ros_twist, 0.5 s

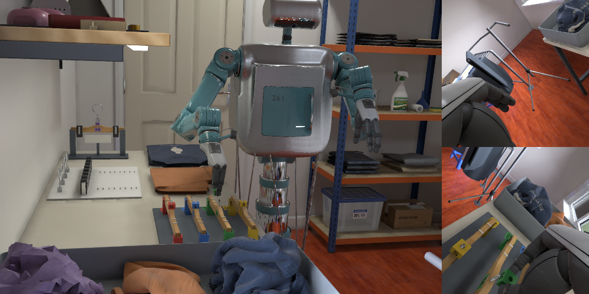R 564 -333 130, 0 0 -100, 100 6 0, 7, tips 15 31 125, 15 61 126, 7 45 65. L 545 118 266, 0 0 -100, -100 0 0, 96, tips 15 12 123, 21 -106 124, 4 -106 125. Base. Camera 1902 -547 548, -96 16 -21, 15 99 4

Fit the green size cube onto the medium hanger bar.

right_twist: {linear: {x: 0.010, y: 0.010, z: -0.010}, angular: {x: 0.00, y: 0.00, z: 0.00}}
right_gripper: {position: 0.000}
right_thumb: {thumb_x: 0.000, thumb_y: 0.000, thumb_z: 0.000}
right_index: {index_x: 0.000, index_y: 0.000, index_z: 0.000}
right_middle: {middle_x: 0.000, middle_y: 0.000, middle_z: 0.000}
left_twist: {linear: {x: 0.000, y: 0.000, z: 0.000}, angular: {x: 0.00, y: 0.00, z: 0.00}}
left_gripper: {position: 0.096}
left_thumb: {thumb_x: 0.000, thumb_y: 0.000, thumb_z: 0.000}
left_index: {index_x: 0.000, index_y: 0.000, index_z: 0.000}
left_middle: {middle_x: 0.000, middle_y: 0.000, middle_z: 0.000}
cmd_vel: {linear: {x: 0.000, y: 0.000}, angular: {z: 0.000}}
